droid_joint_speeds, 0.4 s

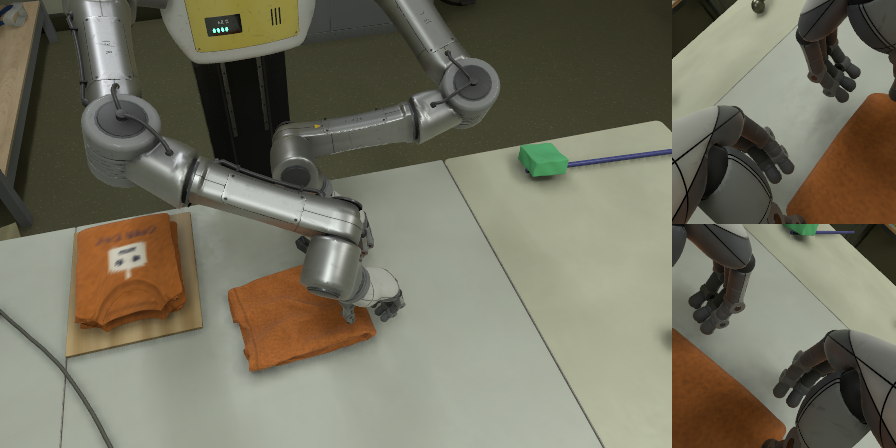R joints 78 20 -86 68 108 -51 -47, 658 63 65, 0 -13 -99, -17 98 -13, 40, tips 14 23 134, 25 79 135, 7 79 135, -11 79 131. L joints 62 29 -84 115 53 -113 169, 522 63 64, 0 -14 -99, -35 -93 13, 40, tips 14 -23 134, 24 -79 135, 6 -79 135, -11 -79 131. Torso joints 708. Base. Camera 1101 -144 905, -60 21 -77, 32 95 0

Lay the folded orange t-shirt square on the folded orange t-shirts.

[-0.05, -0.06, 0.01, -0.08, -0.02, 0.00, -0.06, 0.61, 0.000, 0.000, 0.000, 0.000, 0.000, 0.000, 0.000, 0.000, 0.000, 0.000, 0.000, 0.000, -0.03, 0.00, -0.06, -0.04, -0.10, 0.08, -0.06, 0.61, 0.000, 0.000, 0.000, 0.000, 0.000, 0.000, 0.000, 0.000, 0.000, 0.000, 0.000, 0.000, 0.000, 0.000, 0.000, 0.000]
